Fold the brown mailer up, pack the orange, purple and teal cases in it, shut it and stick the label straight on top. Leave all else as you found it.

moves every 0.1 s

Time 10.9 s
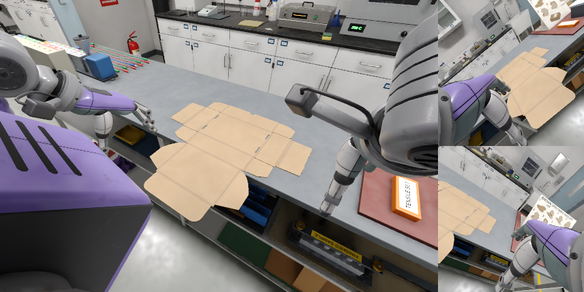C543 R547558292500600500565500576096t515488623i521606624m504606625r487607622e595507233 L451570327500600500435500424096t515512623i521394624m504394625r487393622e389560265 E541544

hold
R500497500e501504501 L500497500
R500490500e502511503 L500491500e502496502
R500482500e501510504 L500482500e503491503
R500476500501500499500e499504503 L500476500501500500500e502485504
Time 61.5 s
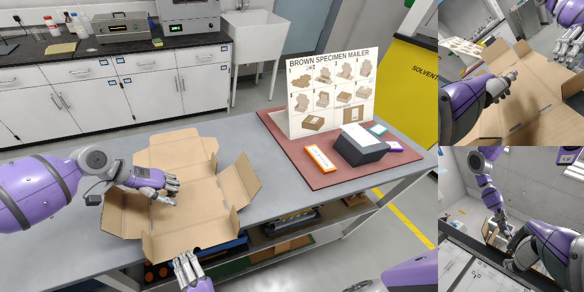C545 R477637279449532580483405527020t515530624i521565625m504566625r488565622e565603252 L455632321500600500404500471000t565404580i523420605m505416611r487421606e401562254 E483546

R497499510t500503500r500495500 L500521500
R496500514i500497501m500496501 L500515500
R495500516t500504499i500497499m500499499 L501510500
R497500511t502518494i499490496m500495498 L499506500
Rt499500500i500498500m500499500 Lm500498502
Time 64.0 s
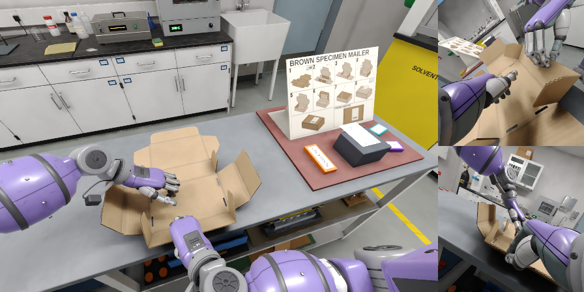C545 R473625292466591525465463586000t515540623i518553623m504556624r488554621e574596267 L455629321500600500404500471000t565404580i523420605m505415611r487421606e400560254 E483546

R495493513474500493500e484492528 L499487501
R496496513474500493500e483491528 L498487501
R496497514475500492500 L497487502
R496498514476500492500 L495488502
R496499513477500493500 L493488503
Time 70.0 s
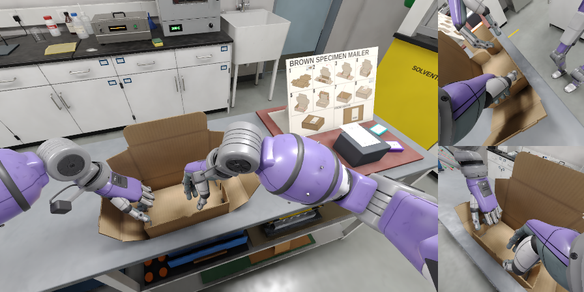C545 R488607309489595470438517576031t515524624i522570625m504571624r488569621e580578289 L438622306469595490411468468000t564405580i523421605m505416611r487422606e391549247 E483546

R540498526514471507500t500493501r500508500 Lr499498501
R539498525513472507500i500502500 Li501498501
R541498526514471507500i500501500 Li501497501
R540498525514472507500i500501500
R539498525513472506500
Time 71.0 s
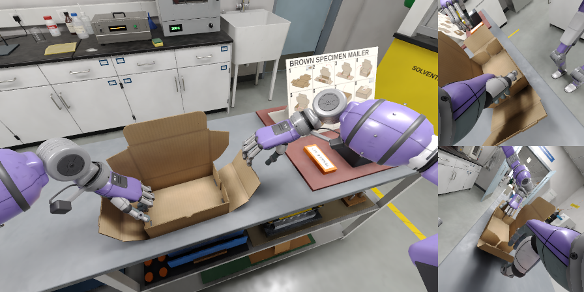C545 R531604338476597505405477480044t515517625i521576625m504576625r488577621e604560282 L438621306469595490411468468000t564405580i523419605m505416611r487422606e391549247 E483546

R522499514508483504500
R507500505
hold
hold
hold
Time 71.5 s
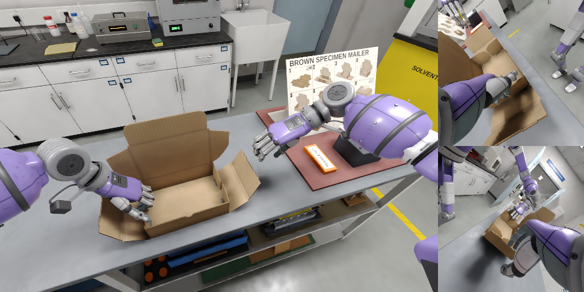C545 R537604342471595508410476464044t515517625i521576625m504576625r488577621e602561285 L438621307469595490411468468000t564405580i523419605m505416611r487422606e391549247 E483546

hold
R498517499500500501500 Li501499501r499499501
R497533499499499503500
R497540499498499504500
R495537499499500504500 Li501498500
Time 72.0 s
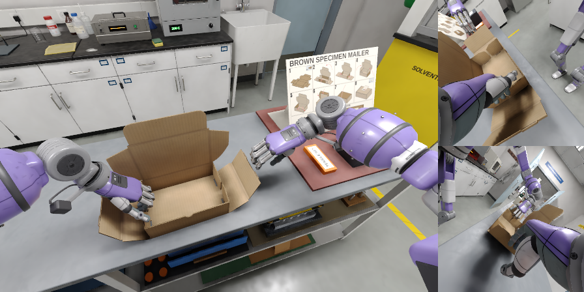C545 R536615342468594506411472464044t515517625i521576625m504576625r488577621e598566284 L438621307470595490411468468000t564405580i523420605m505416611r486422606e391549247 E483546

R489526497500500504500 Lr500499501
R481514495501499505500
R475504494502499506500e494508499
R472498493502499507500e496507498
R472493494502498509500e494508499
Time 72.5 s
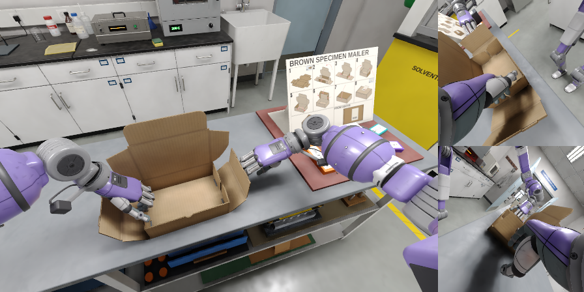C545 R525622339458590508415464462044t515517625i521576625m504576625r488577621e594573283 L438621307469595490411468468000t564405580i523420604m505416611r487422606e391549247 E483546

R473489496503497511500
R472489497504497511500m500501500
R471492497504498510500 Li500498502
R470495497505498509500
R469497497507498507500 Lr500498501
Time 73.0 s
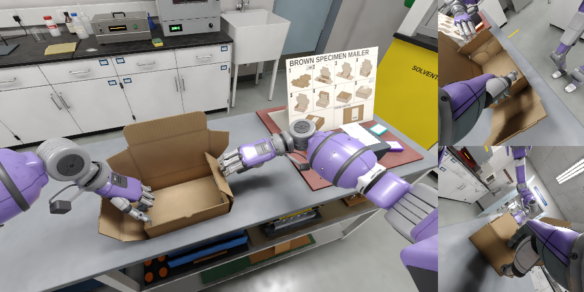C545 R510616337441580511425451455043t515517625i521575625m504577625r488577621e588578282 L438621306469595490411468468000t564405580i523419605m505416611r487422606e391549247 E483546

R469502497508500504500i500502500
R470507498510502500500
R479510498511504494500i500505501 Li501499501
R488509498511507490500e510495497
R494508499511509488500e514491497
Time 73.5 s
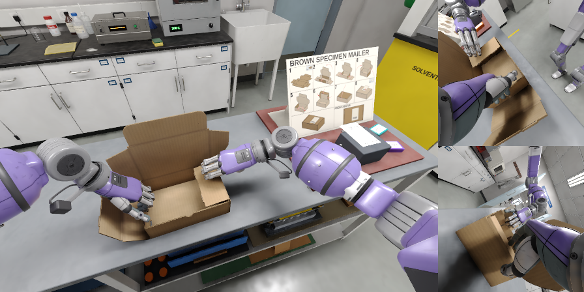C545 R498619336446579528421463451045t515517625i521579626m504577625r488577621e587581281 L438621306469595490411468468000t564405580i523420605m505416611r487422606e391549247 E483546

R496507499511509488500 Lr499499500
R496508499512509488500i500498500 L499506499498500502500
R496509500512509490500
R497510501513509492500i500497500
R498511501513507494500t500504500i500499500m500497500r500498500 Li501498500
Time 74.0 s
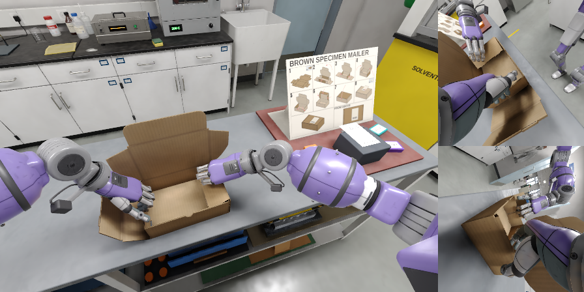C545 R496623337468578553409489461045t515517625i521578626m504577625r488577621e591579280 L438621306469595490411468468000t564405580i523420605m505416611r487422606e391549248 E483546

R501511502512505497500t500506500m500495500r500495500
R503510503509503499500m500495500
R504509503507502500500t500505500m500495500r500496500
R504509503507501501500t500505500m500495500r500496500 Li501498501
R504509502506501501500t500505500m500495500r500496500
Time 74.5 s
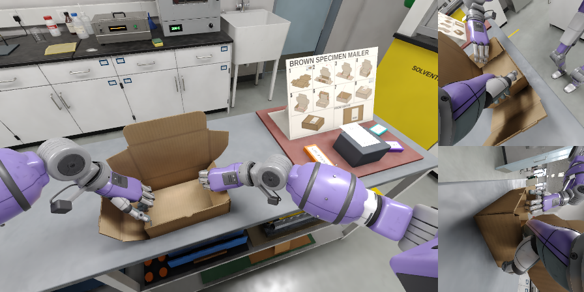C545 R497627338473569567406497465035t515524625i521579626m504570625r488571621e592581275 L438621306469595490411468468000t564405580i523420604m505416611r487422605e391549248 E483546

R504507502505500501500t500505500m501500500r500496500
R501505502502499502500t500505500m500501500r500496500
R501503501500498502500t500505500r500496500 Li501498502r500499501
R500502501499497502500t500505500r500496500
R500502501499497502500t500505500r500496500
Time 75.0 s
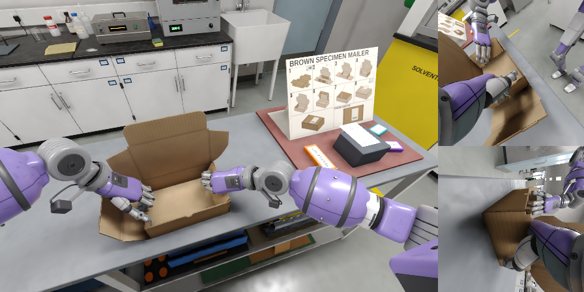C545 R498629339469565569407495463028t515532625i521578626m504571626r488565621e593580275 L438621307469595490411468468000t564405580i523420605m505416611r487422606e391549248 E483546

R501502501499496502500t500501499i500498499r500502500
R501503501499496502500t501515494i500490498m501495498r500504500
R500503501499497503500t503529487i500482496m501491497 Lr500499501
R500503501499496503500t505538481i500477495m501488496e500498503
Ri500480495r500497499 Li501499501
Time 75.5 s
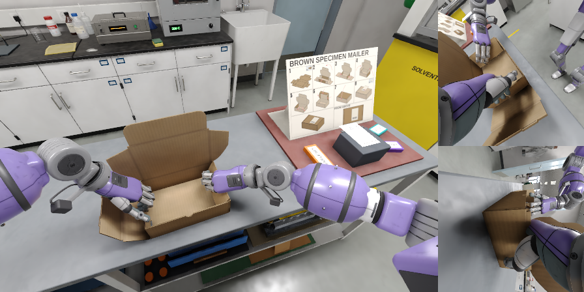C545 R498629339463565566409491459021t515534624i521572625m504568625r488568621e594578278 L438621307469595490411468468000t564405580i523420605m505416611r487422606e391549248 E483546

Rr500495499
Ri499484496
Rr500499500
R499503499t505534483r500504501 Li501498501
R499505499502497500500t505532484i499485496
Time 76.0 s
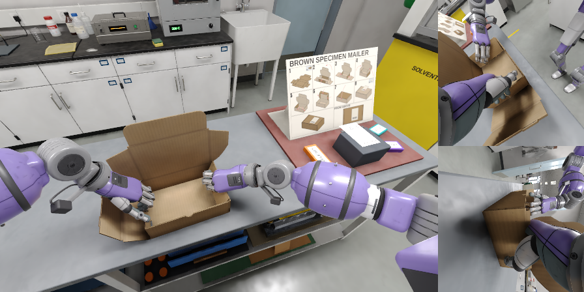C545 R498629339464566566409491459019t515535623i521572625m504567624r488564621e594577279 L438621307469595490411468468000t564405580i523420605m505416611r487422606e391549248 E483546

R498508499503497498500t504531485i499486496m500492497
R498511499503497497500r500498500
R498513498502497498500t504530486i500486496r500497499
R498514498501497498500t503529487i500487497m500494498
R498514497501498499500t503528487r500502500
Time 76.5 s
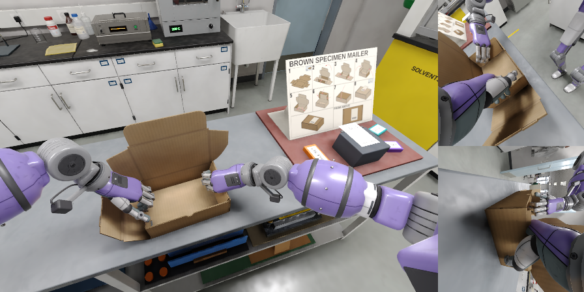C545 R498630340469566568409502458015t516537623i521569624m504565624r488565621e593577280 L438622307469595490411468468000t564405580i523420605m505416611r487422606e391549249 E483546

R498514497501499500500r500502501
R497513497501498500500 Lr499499500
R497513497503496499500r500498500
R496513497505495498500r500499500
R496514497504496497500t505525488r500501500
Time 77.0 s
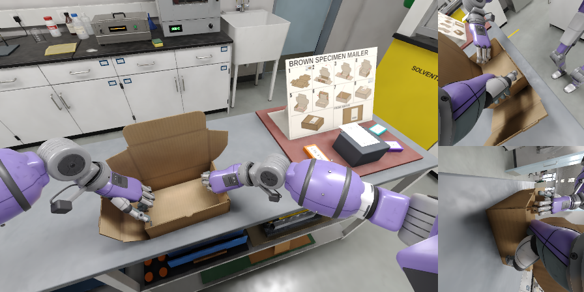C545 R498630340475568569409507459011t513539622i521566624m504563623r488565621e591578280 L438621307469595490411468468000t564405580i523420605m505416611r487422606e391549248 E483546

R497514497504497498500i500492498r500503500
R497515497r500502500 Li501498500
Rr500498499
R497515497r500496499
R497515498503496501500 Li501498501
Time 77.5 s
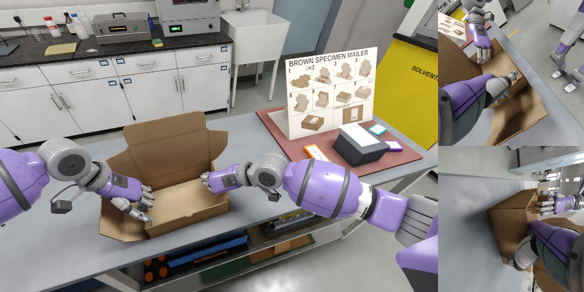C545 R498631340477568569409510459008t513539622i521563623m504561622r488566621e591579280 L438622307469595490411468468000t564405580i523420604m505416611r487422606e391549248 E483546

Rr500499500
R497515497503497501500r500502501
hold
Rr500502501
hold
R497514497503497502500t506527487i500494498r500501500 Li501498502
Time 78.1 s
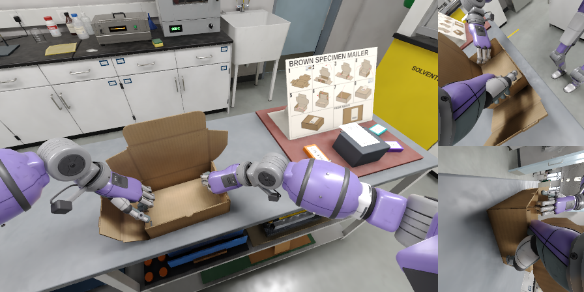C545 R499631340477569569409511459007t513539622i521562623m504561622r488566622e591579280 L438622307469595490411468468000t564405580i523419604m505416611r487422606e391549248 E483546

R498511498502499507500t507530484i499493497m500498499
R498508498500501511500t507533483i499489496m500494499r500494498
R499506498500500512500r500495498 Lr500498501
R499505498501499511500m500495499
R498504498501497509500r500498500
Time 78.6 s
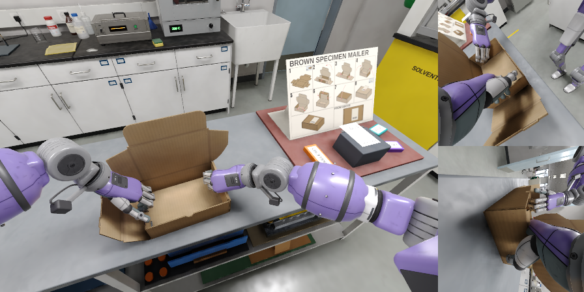C545 R499630340472568568406498465004t513541622i520560622m504560623r488562620e593578278 L438621306469595490411468469000t564405580i523419605m505416611r487421606e391549248 E483546

R498504497502494507500
R498505497500494506500 Lr499499501
R498506496499495506500r500498500
R497506496498495507500t504533482r500499500
R498507496497496507500r500501501 Li500499500r499499501
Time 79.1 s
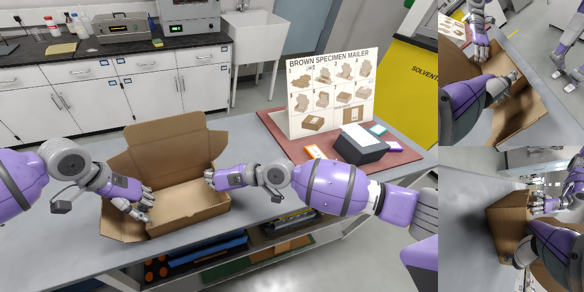C545 R499629341464564568410496457005t518539623i520559622m504559623r488560620e595575281 L438621306469595490411468469000t564405580i524419605m505416611r487421606e391549248 E483546

Rr500503501
R498509495 Lr499499501
R498509495
Rr500499500 Li500499501
Rt501532483i500494498 Lr498499501
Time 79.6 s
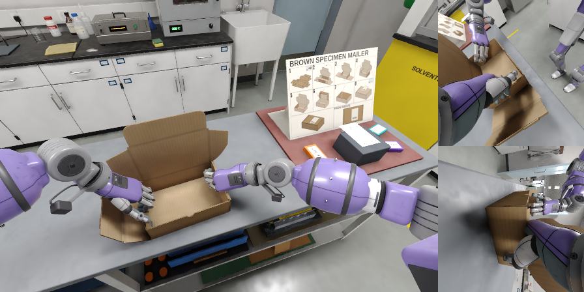C545 R499629341463563568411496456005t519539623i520559622m504559623r488562621e595574281 L438621306469595490411468469000t564405580i523419605m505416611r487422606e391549248 E483546

R498512495494500504500t500529486i500496499m500498499
R498514495495500502500t500527487i500497499m500499499r500502500
R498515495496500500500t499525488i500498499 Li500499500
R497515494496500499500t499524489
R497515494497500500500t499523490i500499500m500500501r500498500
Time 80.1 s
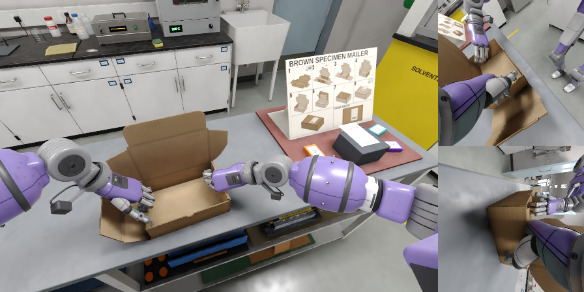C545 R499629341468565568410502456004t518540623i520560622m504559622r488564621e594574283 L438622306469595490411468469000t564405580i523420605m505416611r486422606e391549248 E483546

R497515494498500500500t500521490
R496514494499499499500t501520491i500499500 Li500499501r499498501
R495514494500498499500m500499499r500502500
R495513495504496498500t504519492
R495514495504496496500t504519492
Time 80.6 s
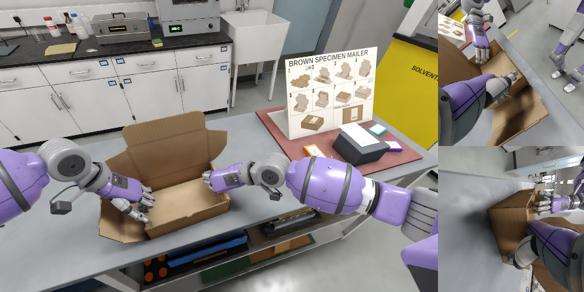C545 R499630340473568568410506458005t514541622i520562623m504561623r488563621e592576282 L438621306469595490411468469000t564405580i523420605m505416611r486422606e390549248 E483546

R496516496504497495500r500499500 Lr500497501
R496517496504497496500r500498499
R496517496 Li501500501
R496518496503498499500r500499500
Rt505519492
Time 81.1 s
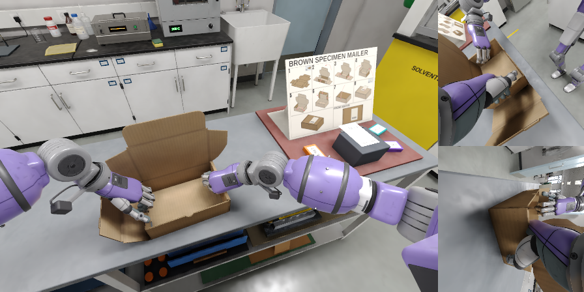C545 R499631340476569569411512457005t512541623i520562623m504560623r488562621e591576282 L438622306469595490411467469000t564405580i523420605m505416611r487421606e390549248 E483546

hold
Rr500501500
Li501498500
Lr499499501
hold
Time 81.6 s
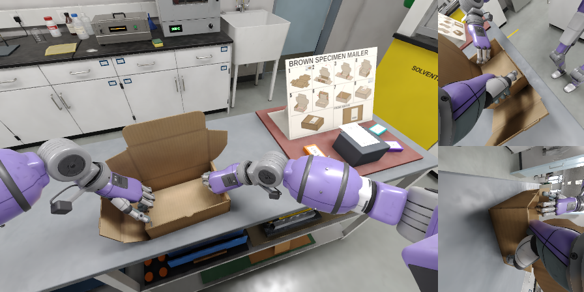C545 R499631340476569569411512457005t512540623i520562623m504560623r488563621e591576282 L438621306469595490411467469000t564405580i523420605m505416611r487422606e390549248 E483546

Rr500499500
R497516497 L497500502
R497515497 L497485503i500499500r498498501
L498470505501500499500
Rt505520492i500496499m500497500r500498500 L501465505508501492500i499501500r500500499e489485486
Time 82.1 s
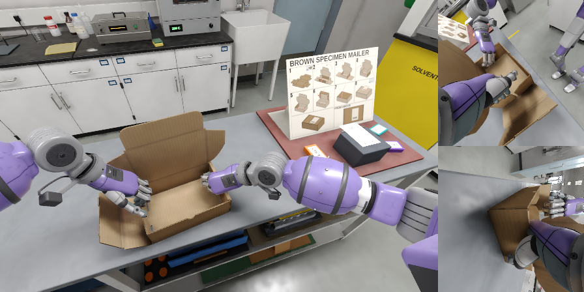C545 R498631340476569569411512456005t512542622i520563623m504561623r488562621e591577282 L438613307470595492410469468000t564405580i523419605m505416611r485420607e390546247 E483546

L503472504513501486500r501501499
L503477506515501483500
Rr500501500 L503485505512502486500r501501500
L501492504507501492500
hold
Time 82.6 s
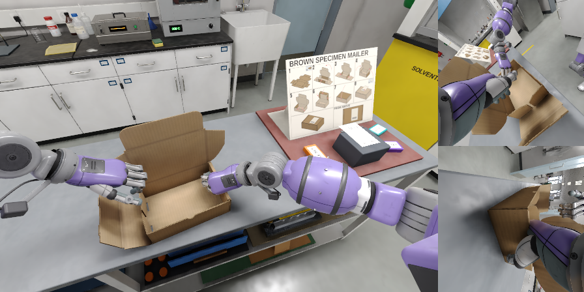C545 R498631340476568569411512456005t512542623i520563623m504561624r488561621e591577282 L440604309492599512406496467000t564405580i523420605m505416611r487421606e384544236 E483546

Rr500499500
hold
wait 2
Rr500501500 L500503502
hold
hold
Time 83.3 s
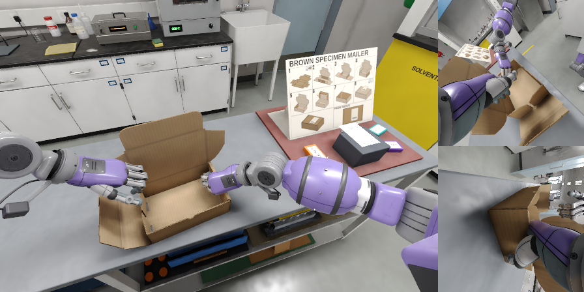C545 R498631340476568569411512456005t512542623i520563623m504561624r488561621e591577282 L440604310492599512406496467000t564405580i523420605m505416611r487422606e384545236 E483546

Rr500499500
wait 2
Rr500501500 Lt505505504i500498504m500499501
Lt512529519i499492514m500496505r500497503
Lt501560536i499481518m499490509r500489510
Rr500499500 Lt469585541i498479514m499483512r500483513
Lt447580526i499488506m499483509r501479512
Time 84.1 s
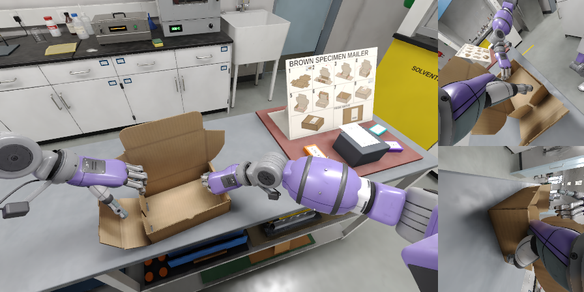C545 R498631340476568569411512456005t512542623i520563623m504561624r488561621e591577282 L440604310492599512406496467040t568458614i522400624m504405620r487411616e384545236 E483546

Lt452552510r501483506
Lt474527498i500499500
Rr500501500 Lt490511497m500498500r500496500
Lt493505498m500499500
Le500506499
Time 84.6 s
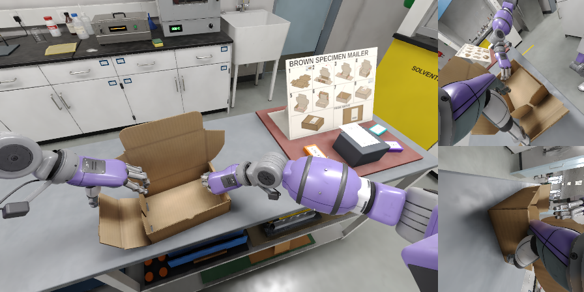C545 R498631340476568569411512456005t512542623i520563623m504561624r488561621e591577282 L440604310492599512406496467096t519512623i521396625m504394625r488393622e384545236 E483546

Rr500499500 Lt496500500e502513497
Le503517496
Le504518496
Rr500501500 Le505520496
Le506519496
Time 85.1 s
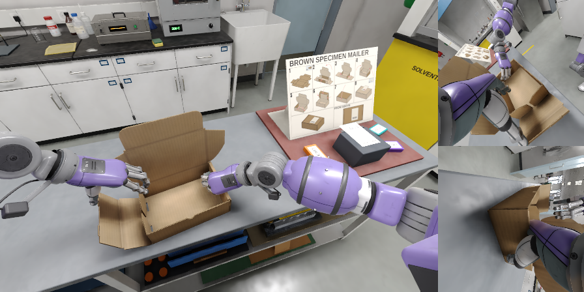C545 R498631340476569569411512456005t512542623i520563623m504561624r488561621e591577282 L440604309492599512406496467096t515512623i521396625m504393625r488393622e386553234 E483546

hold
Rr500499500
L499501502500500500500
hold
Rr500501500
L498501500t500499500i500502500m500502500r500502500
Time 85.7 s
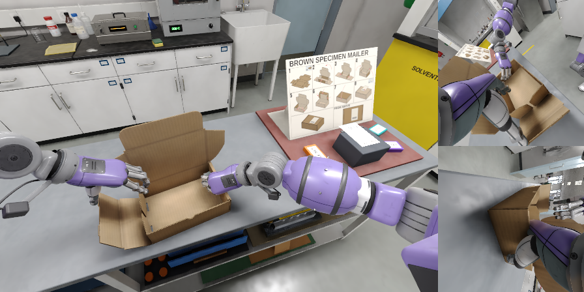C545 R498631340476568569411512456005t512542623i520563623m504561624r488561621e591577282 L440604310492599512406496467096t515512623i521396625m504393625r488393622e387556234 E483546

L482501489502499496500t500493501i500507500m500508500r500507500
Rr500499500 L462501476505498490500t500489501i500511500m500513500r500512500
L450502468507498487500t500485501m500513501r500512500
L448503467507498487500t500487500i500510499m500513500r500512500
Rr500501500 L458509473506498489500t500488500i500512500m500512500r500512500
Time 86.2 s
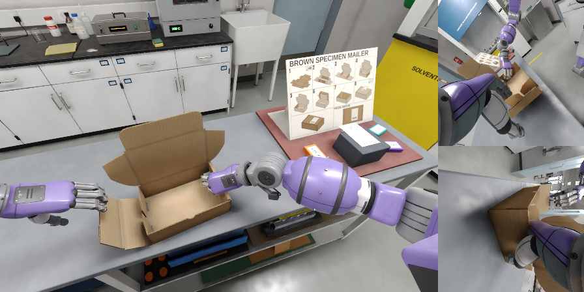C545 R498631340475568569411512456005t512542623i520563623m504561624r488561621e591577282 L420605296509597522408517464069t515495624i521411625m504411625r488410622e381550212 E483546

R500513498 L467517480505498490500t500487500i500513500m500512500r500512500
L482528490503500493500t500497500i500502500m500504500r500507500
Rr500499500 L495537498502501495500t500486499i500506500m500503500r500506500
L506538504502501496500t500499500i500504500m500503500r500503500
L511531507503501496500t500497500m500505500r500504500
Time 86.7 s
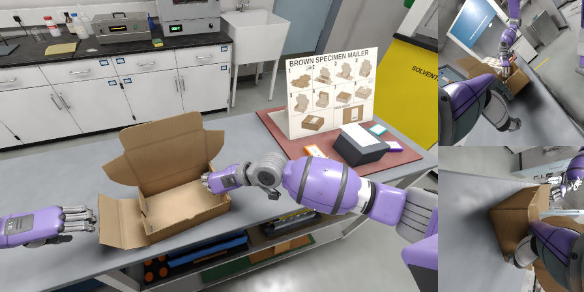C545 R498631340475568569411512456005t512542623i520563623m504561624r488561621e591577282 L415621293521594528411530466046t515483624i521423625m504420625r488421622e382555206 E483546

L518518511504501497500t500494500i500504500
Rr500501500 L526505515506501497500t501479496i500511499m500506499e504512508
L529495517507502496500t500499500i500501500m500501500
L527490517508502494500t500506500i500497500
Rr500499500 L526488518510502493500t499512502
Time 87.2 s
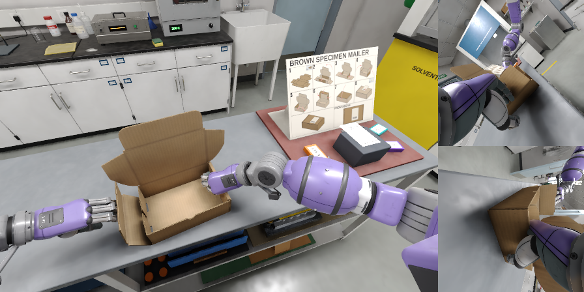C545 R498631340475568569411512456005t512542623i520563623m504561624r488562621e591577282 L429620301530587539413542473039t515479624i521425625m504425625r488423622e385562210 E483546

L527490518511503494500m500498500
L527492519510503496500
Rr500501500 L527495520510502498500
L526500521510501501500e509512513
L525505521508499504500
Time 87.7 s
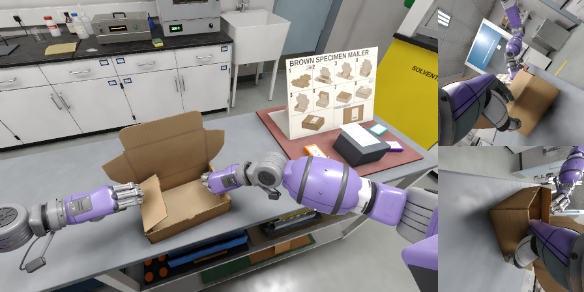C545 R498631340476568569411512456005t512542623i520563623m504561624r488562621e591577282 L443617311534577553414549485043t515483625i521426625m504423625r488423622e390571215 E483546

Rr500499500 L520508517505497510500i500497501
L514510510502494514500i500497501
L507508506501492515500
Rr500501500 L504507504500492515500
L503507503500493514500i501501500
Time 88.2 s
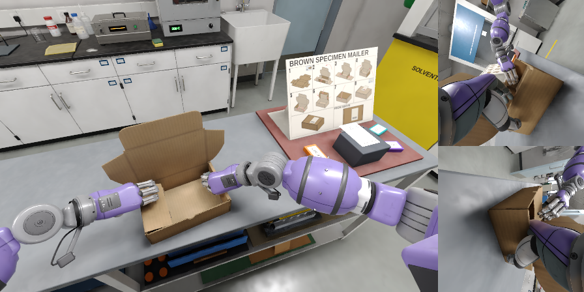C545 R498631340475568569411512456005t512542623i520563623m504561624r488561621e591577282 L448621316508581558407527476046t515483625i521421626m504423625r488423622e388566222 E483546

L503506503501494512500
Rr500499500 L502506502501494510500i501502500
L501507503501493511500i500502500
L500510503503493512500i500502500
Rr500501500 L498512504506493512500t500496500i500501500m500503500r500503500
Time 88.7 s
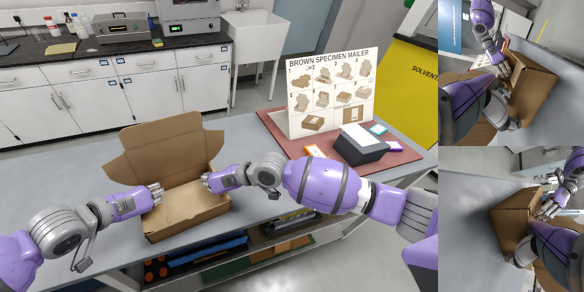C545 R498631340475568569411512456005t512542623i520563623m504561624r488561621e591577282 L449624316485578561406509466045t515483625i521423626m504423625r488423622e391570222 E483546

L497512502507494510500t500494500m500505500r500505500
L495511501507496508500r500505500
Rr500499500 L494509501506498506500t500495500m500505500r500505500
L494509501505499504500t500495500m500505500r500505500
L495509500505499503500t500495500i500501500m500505500r500505500
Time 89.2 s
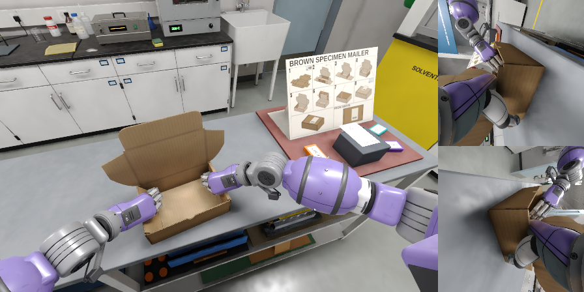C545 R498631340475568569411512456005t512542623i520563623m504561624r488561621e591577282 L446628317474568569408503462034t515475625i521422626m504430625r488431622e396579216 E483546

L496507500504500502500t500495500m500499500r500505500
Rr500501500 L498505500502501500500t500495500m500499500r500505500
L498504501501502499500t500495500r500505500
L499503501501503498500t500496500r500505500
Rr500499500 L499504501501504498500t500495500r499500500
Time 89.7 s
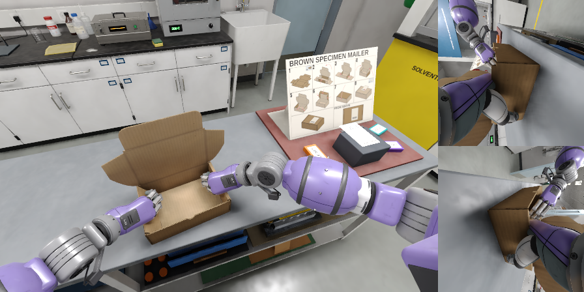C545 R498631340475568569411512456005t512542623i520563623m504561624r488562621e591577282 L446629317477565572407506465028t515468625i521422626m504428625r488437622e396579214 E483546

L498504501500504498500t500495500r500499500
L498504501500503498500t501491497i500505499m500502499r500494500
Rr500501500 L498505501501503497500t502477491i500514498m500507498
L498505501502504497500t505465482i499522495m500511496
Lt505462481i499522495
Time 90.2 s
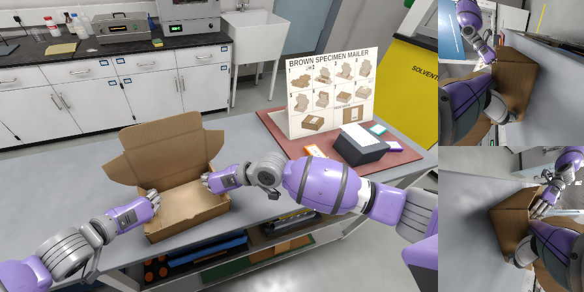C545 R498631340475568569411512456005t512542623i520563623m504561624r488562621e591577282 L446629317482565573406510468021t515466624i521428625m504433624r487431622e394576216 E483546

Rr500499500 Lt505461480m501509497r500506498
hold
hold
Rr500501500 Lm500508498r501500500
L500505501502503500500t505465482i500516495r500498501
